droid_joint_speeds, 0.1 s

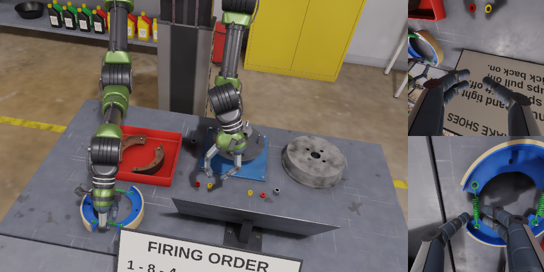R joints -14 46 50 -6 -56 -170, 774 -55 902, 0 1 -100, -100 -10 0, 21, tips 0 -20 146, 12 19 147, -12 19 147. L joints 1 24 110 -28 -110 -97, 632 245 1026, 39 -24 -89, 3 97 -25, 23, tips 0 21 145, 12 -19 147, -12 -20 146. Torso joints 621. Base. Camera 1348 260 1821, -74 -7 -67, -16 98 7

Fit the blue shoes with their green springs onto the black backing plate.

[0.02, 0.04, 0.51, -0.41, -0.73, 0.80, 0.80, 0.000, 0.000, 0.000, 0.000, 0.000, 0.000, 0.000, 0.000, 0.000, -0.44, 0.21, -0.19, -0.18, -0.02, 0.14, 0.81, 0.000, 0.000, 0.000, 0.000, 0.000, 0.000, 0.000, 0.000, 0.000, 0.000, 0.000, 0.000, 0.00]
